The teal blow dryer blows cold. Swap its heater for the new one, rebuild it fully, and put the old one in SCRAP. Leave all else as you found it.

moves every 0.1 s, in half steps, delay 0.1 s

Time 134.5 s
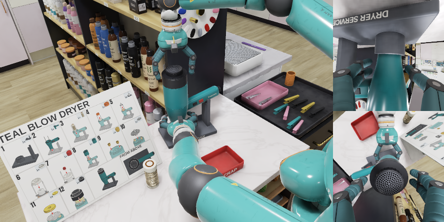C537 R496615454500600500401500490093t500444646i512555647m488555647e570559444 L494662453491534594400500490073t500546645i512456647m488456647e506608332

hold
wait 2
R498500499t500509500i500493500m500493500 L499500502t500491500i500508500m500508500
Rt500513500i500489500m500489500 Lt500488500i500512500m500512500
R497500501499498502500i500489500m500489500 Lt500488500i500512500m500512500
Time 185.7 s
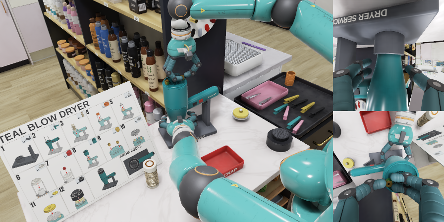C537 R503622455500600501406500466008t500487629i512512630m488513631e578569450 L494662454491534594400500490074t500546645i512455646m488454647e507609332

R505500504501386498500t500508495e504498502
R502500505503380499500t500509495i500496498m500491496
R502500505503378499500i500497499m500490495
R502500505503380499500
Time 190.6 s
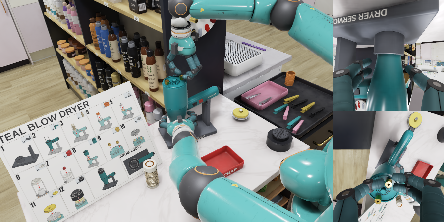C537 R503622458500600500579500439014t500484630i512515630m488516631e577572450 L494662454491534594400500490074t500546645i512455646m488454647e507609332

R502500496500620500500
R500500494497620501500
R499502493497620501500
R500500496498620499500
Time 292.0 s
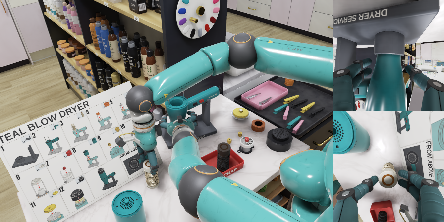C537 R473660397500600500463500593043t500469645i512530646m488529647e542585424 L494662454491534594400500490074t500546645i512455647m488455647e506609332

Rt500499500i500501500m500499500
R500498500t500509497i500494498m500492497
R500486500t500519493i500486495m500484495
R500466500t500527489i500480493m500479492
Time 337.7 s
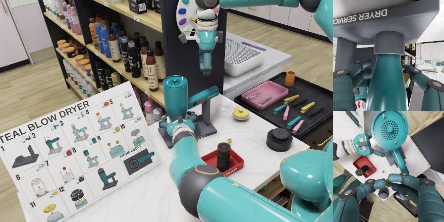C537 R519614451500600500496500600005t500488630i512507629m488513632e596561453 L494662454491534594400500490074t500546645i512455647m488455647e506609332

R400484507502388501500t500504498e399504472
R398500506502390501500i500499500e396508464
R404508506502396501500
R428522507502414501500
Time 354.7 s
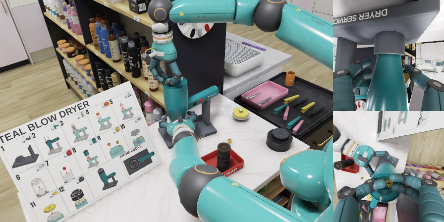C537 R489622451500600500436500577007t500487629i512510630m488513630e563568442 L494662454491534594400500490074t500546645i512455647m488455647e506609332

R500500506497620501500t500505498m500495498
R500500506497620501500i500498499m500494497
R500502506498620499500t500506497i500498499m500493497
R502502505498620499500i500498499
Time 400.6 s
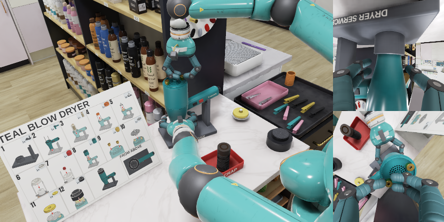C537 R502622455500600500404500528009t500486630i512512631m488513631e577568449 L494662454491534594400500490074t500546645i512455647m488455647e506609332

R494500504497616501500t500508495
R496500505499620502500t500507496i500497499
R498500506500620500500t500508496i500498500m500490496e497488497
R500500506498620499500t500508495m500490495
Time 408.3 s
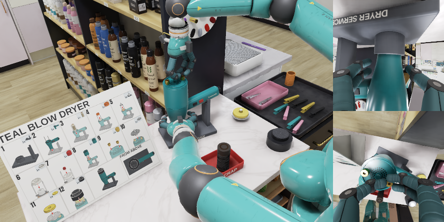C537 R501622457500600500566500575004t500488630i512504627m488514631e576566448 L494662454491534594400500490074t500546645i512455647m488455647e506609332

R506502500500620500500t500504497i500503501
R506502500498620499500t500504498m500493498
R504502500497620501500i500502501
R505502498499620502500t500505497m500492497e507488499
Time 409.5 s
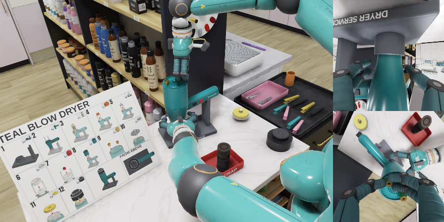C537 R503622456500600500464500407005t500488630i512506629m488513631e578559447 L494662454491534593400500490074t500546645i512455647m488455647e506608333

R495504496497620501500t500505497i500501500m500493497
R495504496498612499500
R497504497500570500500
R498504499500526500500m500492497
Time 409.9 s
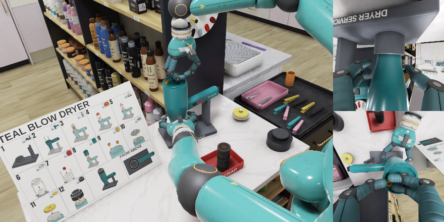C537 R503622455500600500409500459005t500488630i512507629m488513631e577557446 L494662454491534594400500490074t500546645i512455647m488455647e506608333

Rt500506497i500499500
Rt500507496m500491496
R500500500500500500500
hold
hold
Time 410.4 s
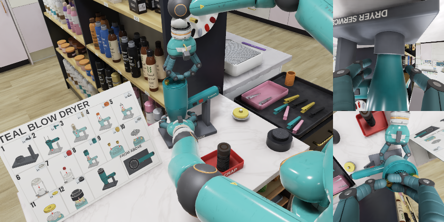C537 R503622455500600500402500480005t500488630i512506629m488513631e577557446 L494662454491534594400500490074t500546645i512455647m488455647e506608333

hold
R500502500500498500500t500506497m500492497
R500504500500488500500t500502499m500497499
R502504501500448500500t500499500i500501500m500501500
R504504502501406498500t500498500i500502500m500502500
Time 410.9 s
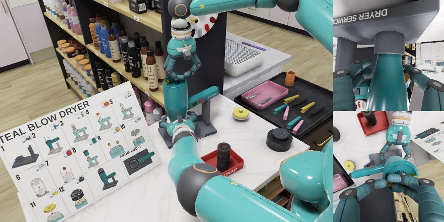C537 R503622455500600500404500472005t500488630i512506629m488513632e577557446 L494662454491534594400500490074t500546645i512455647m488455647e505608333

R505504504501384498500t500496500i500504500m500504500
R504502506502380501500t500496500i500504500m500504500
R502498505502380501500i500505501m500501500
R501500507503380499500i500505501
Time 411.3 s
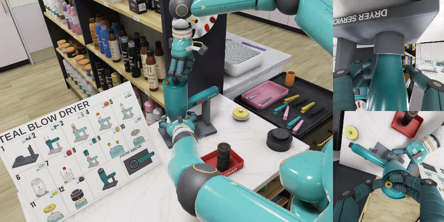C537 R503622456500600500448500415011t500484630i512509628m488516631e578560448 L494662454491534594400500490074t500546645i512455647m488455647e505608333

R498500506503380499500i500504501m500499499e498502499
R498502506503380499500i500503501
R498500506502380501500i500502501
R498502506501380498500
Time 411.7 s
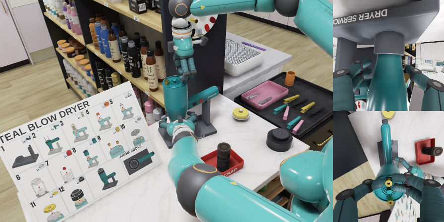C537 R503622457500600500544500410015t500483630i512514630m488516631e578561448 L494662454491534594400500490074t500546645i512455647m488455647e505608333

R496500505501380498500
R493500501502380501500
R493500501502380501500
R494500500503380499500
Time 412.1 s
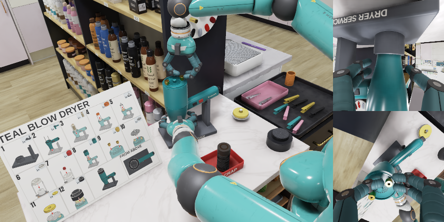C537 R502622458500600500594500467015t500483630i512515630m488516630e577564449 L494662454491534594400500490074t500546645i512455647m488455647e505608333

R494500498503380499500e494502498
R494500498502380501500
R495500496500378500500
R498502495501380498500
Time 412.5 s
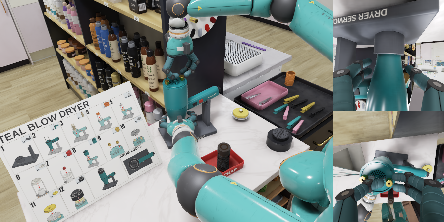C537 R501622457500600500578500562015t500483630i512515630m488516630e576565448 L494662454491534594400500490074t500546645i512455647m488455647e506608333

R498500495503380499500
R498500495502380501500
R500500494500380500500
R502502494501380498500e502500501
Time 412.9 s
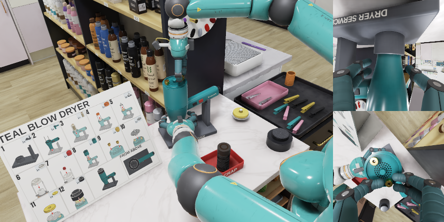C537 R501622456500600500501500600015t500483630i512515630m488516630e575567449 L494662454491534594400500490074t500546645i512455647m488455647e506608333

R502500494502380501500
R504500495502380501500
R505500498503380499500
R505500498501388498500
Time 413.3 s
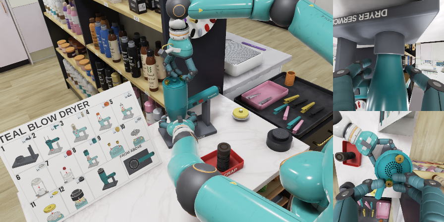C537 R501622455500600500422500563015t500483630i512515630m488516630e576568449 L494662454491534594400500490074t500546645i512455647m488455647e505608333

R503500499500430500500
R500500500500474500500
R500500500
hold
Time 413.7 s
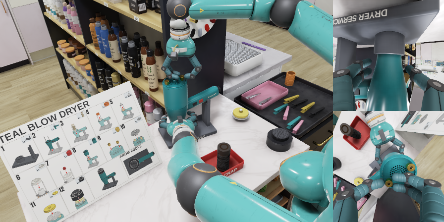C537 R502622455500600500403500525015t500483630i512515630m488516630e577569450 L494662454491534594400500490074t500546645i512455647m488455647e505608333

Rt500505499i500496500m500496500
Rt500506499m500495500
Rt500505500i500495500m500495500
R500500500500502500500t500500499i500500499m500500499
R500500500500510500500t500501498i500500499m500498498
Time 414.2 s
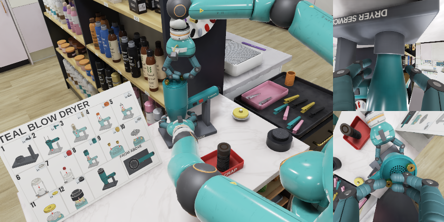C537 R502622455500600500403500525008t500487630i512511630m488513631e577569450 L494662454491534594400500490074t500546645i512455647m488455647e505608333

R497500501500550500500
R495500502500594500500t500503499i500498500m500497499e493492495
R495500502497616501500
R497500503497620501500t500504499i500498500m500496499
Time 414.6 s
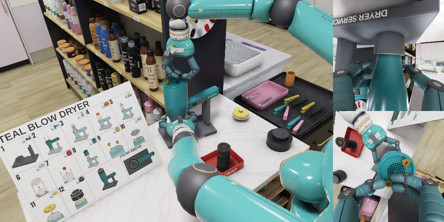C537 R501622455500600500413500549008t500487629i512511629m488513630e576569449 L494662454491534594400500490074t500546645i512455647m488455647e505608333

R498502506498620499500t500504498i500498499m500495498
R498502506500620500500t500505498i500498499m500494498
R500502506499620502500t500505497i500498499e501488498
R501502507497620501500t500506497i500498499m500493497
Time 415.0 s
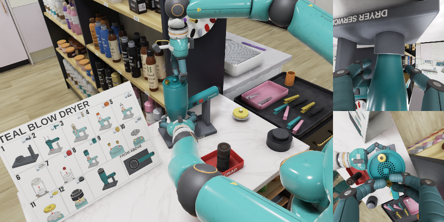C537 R501622456500600500494500600006t500488629i512509629m488513631e575568449 L494662454491534594400500490074t500546645i512455647m488455647e506608333

R502502505498620499500t500506496i500498499m500492497
R502502505498620499500
R503502503499620502500t500507495i500498499m500491496
R506502502499620502500
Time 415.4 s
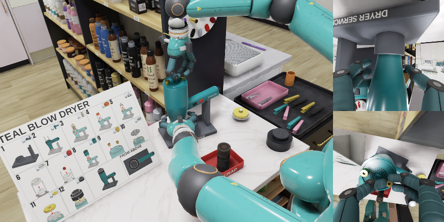C537 R501622457501600500566500575005t500488629i512507628m488514631e575566448 L494662454491534594400500490074t500546645i512455647m488455647e506608333

R507502503498620499500t500509495i500498499m500490496e507486499
R506502500498620499500
R505502498500620500500
R505502498500620500500t500508495i500499500m500490496
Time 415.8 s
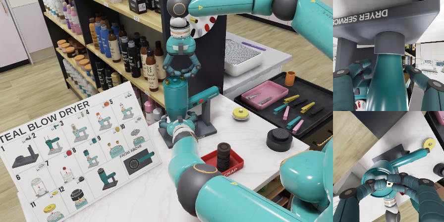C537 R502622458500600500600500495004t500488629i512505627m488514631e577564448 L494662454491534594400500490074t500546645i512455647m488455647e506608333

R505502498497620501500t500506496i500500501m500491496
R504502495497620501500i500501502m500492497
R502502494498620499500t500505497i500502501m500493497
R500502494498620499500t500504498i500502501e502484494
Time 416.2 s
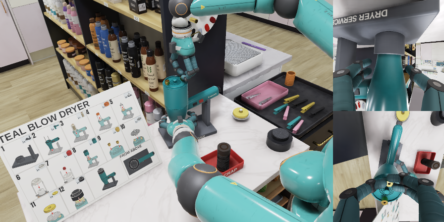C537 R503622457500600500550500413003t500488630i512505628m488514631e578562449 L494662454491534594400500490074t500546645i512455647m488455647e506608333

R500502494500618500500t500503498i500503501m500494498
R501502492500618500500
R499502493497620501500
R496502494497620501500t500505497i500499499m500493497
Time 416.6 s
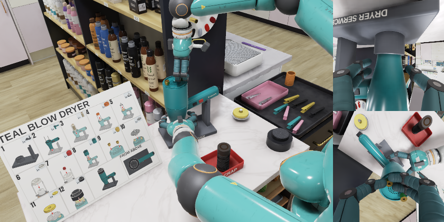C537 R504622456500600501464501407005t500488630i512508629m488513631e578560448 L494662454491534594400500490074t500546645i512455647m488455647e506608333

R495502496498620499500t500506497i500498499m500492497
R495502496498612499500t500507496m500492496
R496502498500570500500i500498499
R498502499500526500500
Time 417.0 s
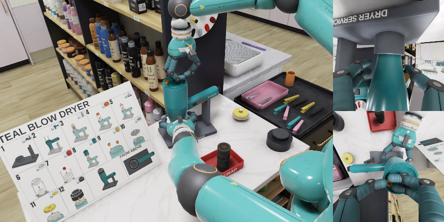C537 R503622455500600500405500467004t500488630i512506628m488513631e577558447 L494662454491534594400500490074t500546645i512455647m488455647e506608333

Rt500506497
Ri500501501m500493497
Rt500504498m500494498
Rt500501499i500501500m500498499
R498502499500490500500t500499500m500501500
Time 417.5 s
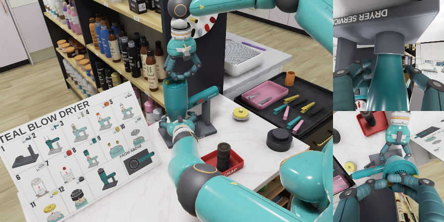C537 R503622455500600500402500479004t500488630i512506628m488514631e577558447 L494662454491534594400500490074t500546645i512455647m488455647e506608333

R502502501500448500500t500498500i500502499m500502500
R504502502500404500500t500496500i500503500m500504500e505506504
R505500504502384501500t500496500i500504500
R502498505502380501500i500506501m500501500
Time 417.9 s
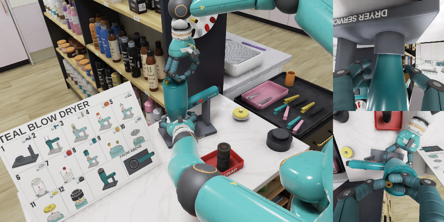C537 R503622455500600500423500436009t500485630i512508628m488516631e578559447 L494662454491534594400500490074t500546645i512455647m488455647e505608333

R502500505503380499500i500505502m500499500
R501502507503380499500i500504502
R500500506502380501500i500503502e499506502
R500500506500380500500
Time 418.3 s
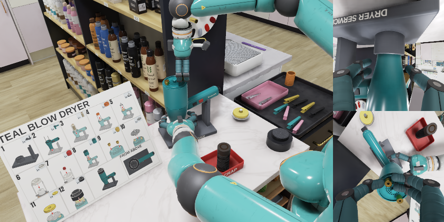C537 R503622456500600500501500400014t500483630i512514630m488516631e578561448 L494662454491534594400500490074t500546645i512455647m488455647e505608333

R498498506503380499500
R496504505503380499500
R494500504502380501500
R495500502502380501500
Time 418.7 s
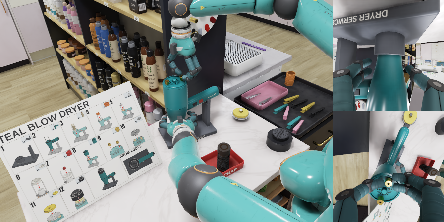C537 R503622457500600500579500438015t500483630i512515631m488516631e578563449 L494662454491534594400500490074t500546645i512455647m488455647e506609333

R496500500503380499500e492504499
R494500500503380499500
R494500500503380499500
R494500498500380500500
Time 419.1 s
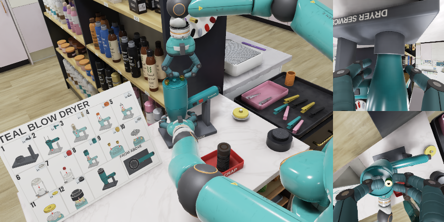C537 R502622458500600500597500523015t500483630i512515631m488516631e577565449 L494662454491534594400500490074t500546645i512455647m488455647e506608333

R495500496500380500500
R497500497502380501500
R498500495503380499500e498500499
R499502493503380499500
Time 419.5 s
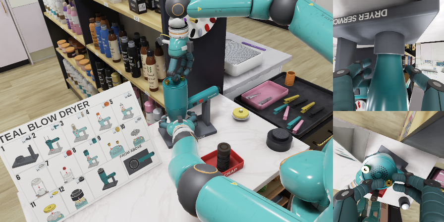C537 R501622457500600500553500585015t500483630i512515631m488516631e576567449 L494662454491534594400500490074t500546645i512455647m488455647e506608333

R499500493502380501500
R502500494500380500500
R504500495501380498500
R504500495503380499500
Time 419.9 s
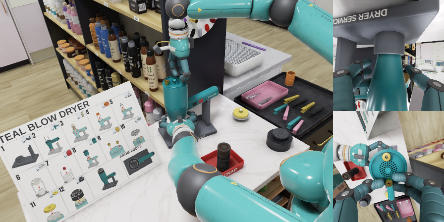C537 R501622456500600500468500595015t500483630i512515631m488516631e576568449 L494662454491534594400500490074t500546645i512455647m488455647e506608333

R503500497502380501500e506500502
R505500498500388500500
R503500499500430500500
R502502501500474500500
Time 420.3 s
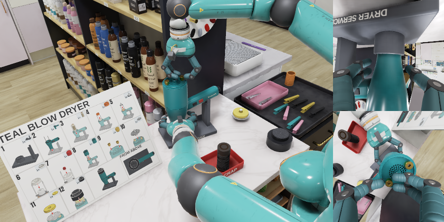C537 R502622455500600500407500536015t500483630i512515631m488516631e577569450 L494662454491534594400500490074t500546645i512455647m488455647e506608333

hold
hold
Rt500505500i500496500m500495500
Rt500502499i500499499m500498499
R498500499500502500500t500505497i500496498m500496497
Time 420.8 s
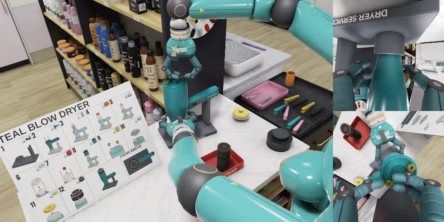C537 R502622455500600500403500525013t500484630i512514631m488515631e577569450 L494662454491534594400500490074t500546645i512455647m488455647e506608333

R498500499500510500500t500499500i500499500m500499500
R497500501500550500500t500503499i500497499m500496499
R497500503500594500500t500506497i500495498m500493497
R495500502500616500500t500508495i500494497m500492496
